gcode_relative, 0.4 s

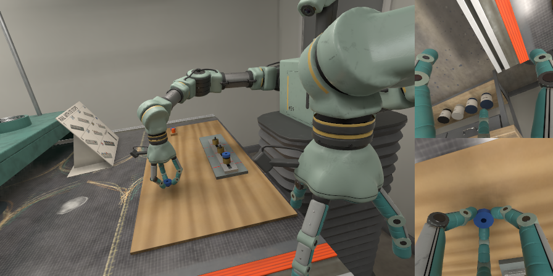R 589 2 42, 0 0 -100, -70 -72 0, 25, tips 0 -20 146, 17 10 146, -18 11 146. L 345 464 175, 0 0 -100, 0 -100 0, 142, tips 0 82 147, 71 -41 147, -71 -41 147. Base. Camera 530 668 436, -14 -92 -36, -98 19 -12

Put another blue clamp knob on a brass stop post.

T1 G91 G1 X-56.0 Y-40.9 Z22.1 A0.3 B0.2 C35.4 S9.9
T2 G91 G1 X-0.3 Y-0.3 Z0.3
